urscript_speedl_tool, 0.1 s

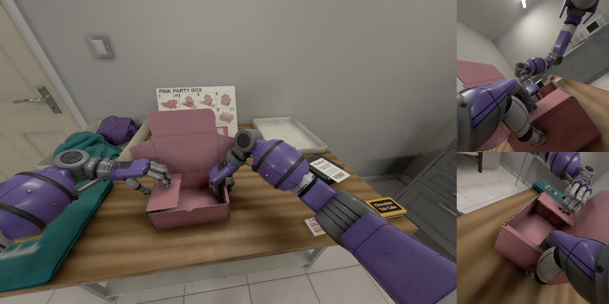R -16 441 359, 12 99 2, -98 12 -17, 4, tips 15 37 123, 20 56 125, 4 56 125, -12 56 121. L -215 373 326, 55 83 9, -82 56 -13, 48, tips 15 -6 125, 21 -68 125, 4 -71 125, -13 -67 122. Base. Camera 463, 0 59 81, 100 0 0

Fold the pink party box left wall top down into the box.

speedl(in_tool([0.000, 0.000, 0.000, 0.00, 0.00, 0.00]), a=5) # right
rq_move(255) # right
set_thumb([0.000, 0.000, 0.000]) # right
set_index([0.000, 0.000, 0.000]) # right
set_middle([0.000, 0.000, 0.000]) # right
set_ring([0.000, 0.000, 0.000]) # right
speedl(in_tool([0.000, 0.013, 0.024, -0.58, -0.02, 0.01]), a=5) # left
rq_move(147) # left
set_thumb([0.000, 0.000, 0.000]) # left
set_index([0.000, 0.000, 0.000]) # left
set_middle([0.000, 0.013, 0.000]) # left
set_ring([0.000, 0.013, 0.000]) # left
set_base([0.000, 0.000, 0.00])
